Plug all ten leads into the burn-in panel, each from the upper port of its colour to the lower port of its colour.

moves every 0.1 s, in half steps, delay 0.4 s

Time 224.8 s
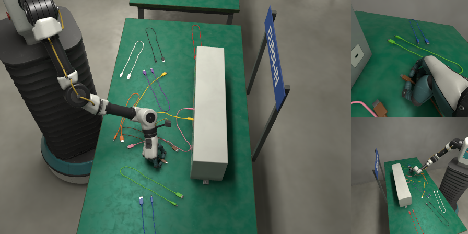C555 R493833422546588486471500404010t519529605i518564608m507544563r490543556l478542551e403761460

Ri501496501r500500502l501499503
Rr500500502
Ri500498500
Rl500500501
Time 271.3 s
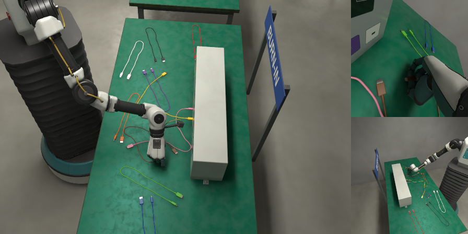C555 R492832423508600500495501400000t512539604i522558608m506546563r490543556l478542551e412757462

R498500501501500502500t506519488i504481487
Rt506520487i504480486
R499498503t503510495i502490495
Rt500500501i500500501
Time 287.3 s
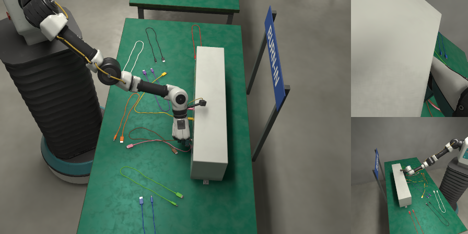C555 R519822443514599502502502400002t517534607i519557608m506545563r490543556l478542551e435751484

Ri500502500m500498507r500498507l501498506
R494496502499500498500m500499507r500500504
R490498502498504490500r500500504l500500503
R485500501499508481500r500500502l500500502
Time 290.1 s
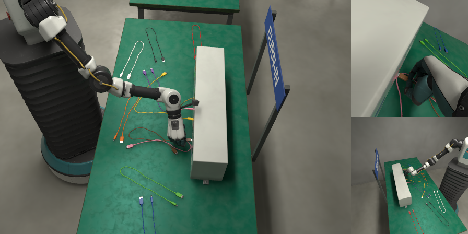C555 R517823443529596499495500400000t518538605i519551607m507543572r490540563l478540557e425758478

R506488504501508508500t503522485i505480484m500500497l500500498
R507488506500512500500t504523483i505478482m500500497r499501497l500501498
R509492507499516492500t504524483m500500497l500501498
R510496505497510482500t505524482i506477481m500501498
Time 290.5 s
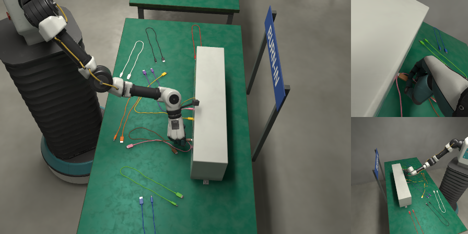C555 R517823443528596499494500400000t518538606i519551608m507543568r491540561l479540555e426758479

R511498502496502478500t505525481i506477480r500501499l500501499
R511496500498494484500i506476479m500501499r500502499
R513492500500492494500t505526480
R515488501500496504500
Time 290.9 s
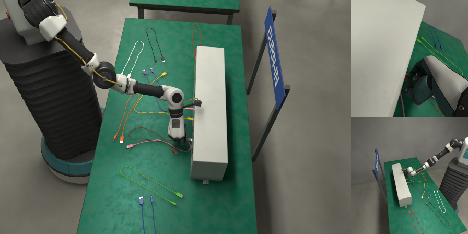C555 R517823444528596496485500401000t517539606i519551608m507543564r490541557l478541552e429756482

R516484503502504510500t506527479i507475478
R514486508501508504500
R514492508500506496500t506524482i506477481
R514494508498504494500t505522484i505479483
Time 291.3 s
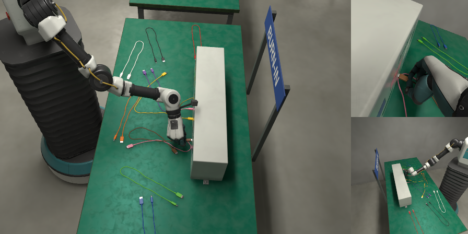C555 R518823443535593496488501401000t516539606i519552608m507544563r490543556l478542552e426758480

Rt505519487i505481486m500500501r500500501
Rt504516489i504483488m500500502l501499501
Rt504514492i503486491r500499502
Rt503511494i502488493m500500503r500499502l501499502
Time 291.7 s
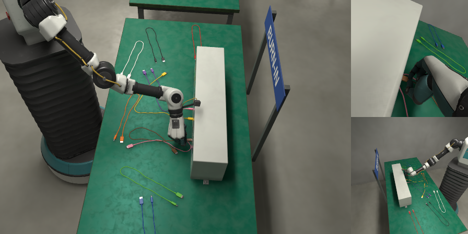C555 R518823443533594495483501401000t515539607i519552608m507544563r490543556l478542552e429756483

R508492505500494500500t503508496i502491495r500499502l500499502
R503492503501488502500t503507496i502492495m500499503r500500502l500499502
R496494501502484506500
R492494501501482508500t503509495i502491494m499500502r500500502l500500501
R489496500500486506500i502490494
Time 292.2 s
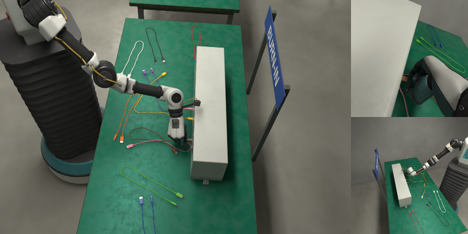C555 R518823443533594494482500402000t516538607i519552608m507544565r490542558l479541553e430756483

R490496502t501510495
Rt501511494i502489493
hold
Rt501512493i502488492l501500500
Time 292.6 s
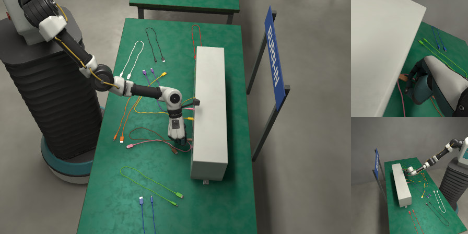C555 R518822443531595498490501400000t517538607i519552608m507543568r490542560l478540555e426757479

Rr500500499
Rt501507495i501493494m500500501r500500501l501500501
Rt500499498i499504498m500499503r500500502l500499502
Rt500492500i499512499m500500505r500500503l500499504
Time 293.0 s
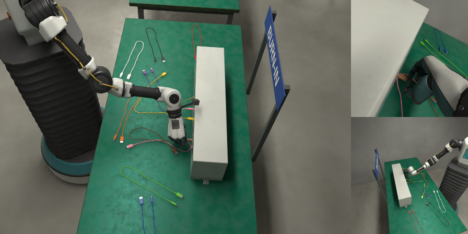C555 R517822443529596499495500400000t518538607i519552609m506544569r490541561l478540555e425758478

Rt499491500i498513500m500499504
R496496501500500500500m500500502r500500502
R498496501t500497500i500503501m500500501
Rr500499501
R498494501t500498500i500501500r500499501
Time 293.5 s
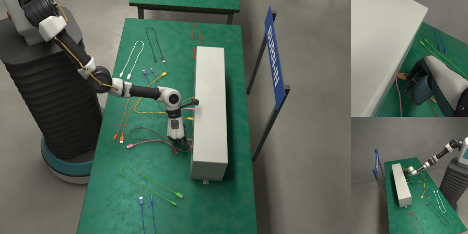C555 R517822443529596499495500400002t518534606i518559607m506543573r490541564l479539558e425758478

R492480501
R480464503
R461452510499496498500
R450450521499490498500i500501500
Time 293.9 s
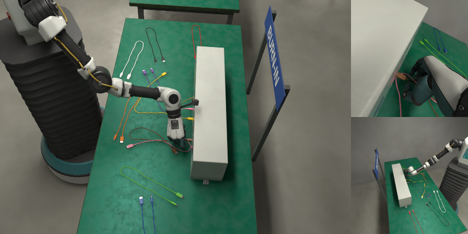C555 R516822443529596499495500400010t518529606i518565608m506543574r490541565l479539559e425758478

R468468540500476500500
R495488551502466499500
R504502545502460499500
R496504525500460500500
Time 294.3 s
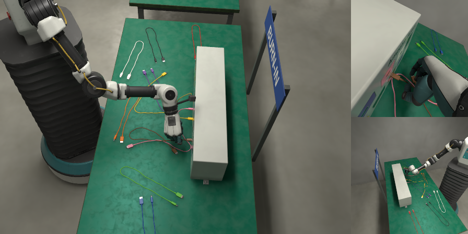C555 R512816444529596499497500400013t518527606i518566608m506543574r490540566l479539559e419759472

R486504503500460500500
R478504491500460500500
R474504486500460500500
R474504486500460500500
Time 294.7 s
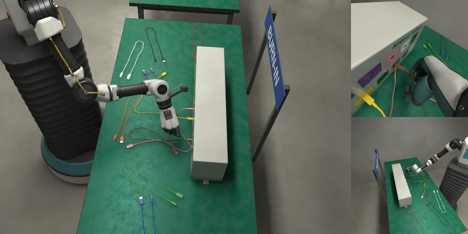C555 R510813452530595505516500401013t518527606i518567608m506543574r490540566l479539559e411761465

R476504488502460499500
R480504486502460499500
R489504481500460500500
R498504473500460500500
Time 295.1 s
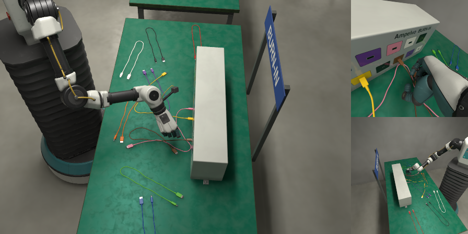C555 R505815451526596514546500411013t518527606i518567608m506543574r490540566l479539559e403757454

R511506466500460500500
R515504465500460500500
R508502469500462500500
R497498475499462498500
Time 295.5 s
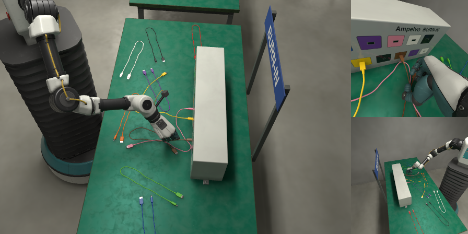C555 R502817448521596521570500428013t518527606i518567608m506543574r490540566l479539559e398748442

R495486476500462500500
R501470474500462500500
R508462476500466500500
R509466478500472500500
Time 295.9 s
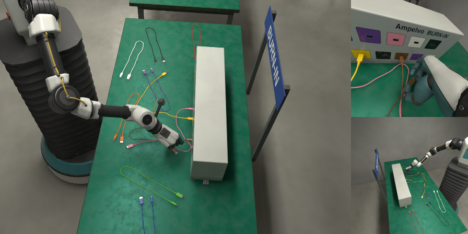C555 R504818442514596526587501450013t518527606i518567608m506543574r490540566l479539559e400741438

R509468479500476500500
R503474484500474500500
R490486491500472500500
R480498497500470500500
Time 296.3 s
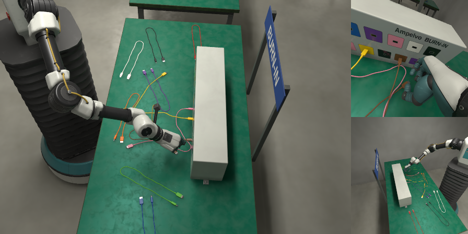C555 R504814436508595529596500473013t518527606i518567608m506543574r490540566l479539559e404731433

R463520505500466500500
R447538513500460500500
R424552513500458500500
R410548506502460499500
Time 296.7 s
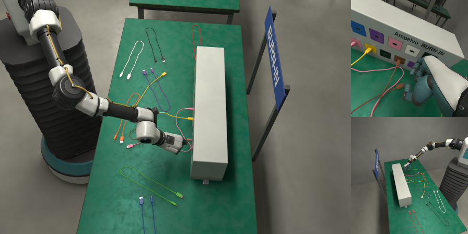C555 R504811432503595530600500491013t518527606i518567608m506543574r490540566l479539559e410723432

R400536488500464500500
R398518474500466500500
R413502468500472500500
R435496475500480500500
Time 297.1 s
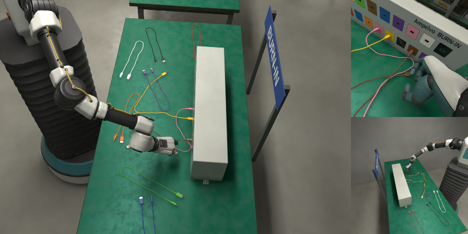C555 R495818433496596529599500514013t518527606i518567608m506543574r490540566l479539559e410725433

R464496488500488500500
hold
hold
hold
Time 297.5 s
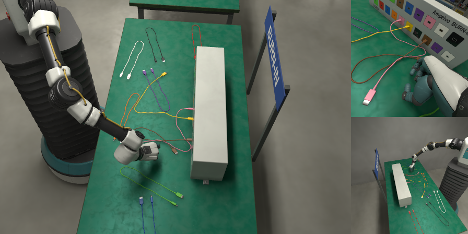C555 R474824427489595528593499538013t518527606i518567608m506543574r490540566l479539559e407724431

hold
hold
hold
R498494505
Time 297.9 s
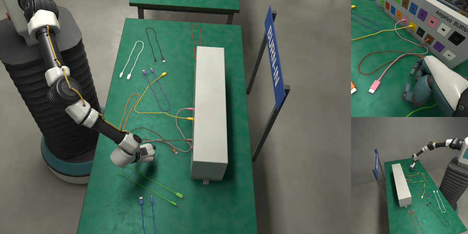C555 R471824426488595527591499541013t518527606i518567608m506543574r490540566l479539559e406723430

R498494507
hold
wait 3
B498498501
B496494502
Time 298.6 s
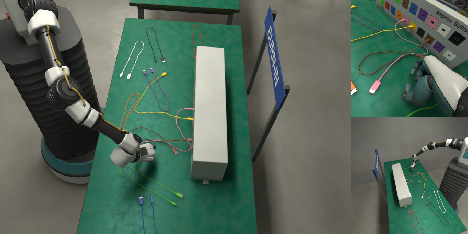C555 R471824427488595527591499541013t518527606i518567608m506543574r490540566l479539559e406723430

B493491504
B491488505
B489485506
B488482507
B486480509
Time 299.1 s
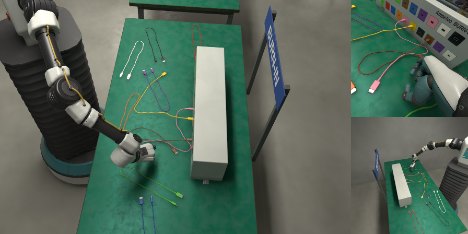C555 R471824426488596527591500541013t518527606i518567608m506543574r490540566l479539559e406723429

B484478510
B482476511
B480474511
B479472512
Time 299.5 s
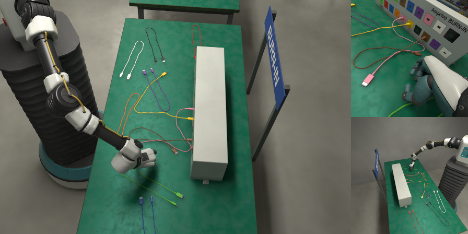C555 R472824419488595527590500543013t518527606i518567608m506543574r490540566l479539559e407723422

B478471512
B478470513
B477469513
B477468514
